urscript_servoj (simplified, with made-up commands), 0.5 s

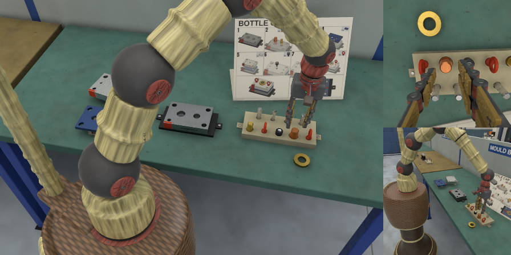R joints 20 28 22 86 0 43 -44, 620 -207 962, 0 0 -100, -41 91 0, 39. Torso joints 273. Base. Camera -203 -402 1807, 53 40 -75, 59 -81 -2
servoj([0.3417, 0.4938, 0.3802, 1.5060, 0.0087, 0.7555, -0.7683])
rq_move(180)
set_torso([0.273])
set_base([0.000, 0.000, 0.0000])

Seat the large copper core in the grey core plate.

servoj([0.3445, 0.5483, 0.4004, 1.4809, 0.0076, 0.7130, -0.7661])
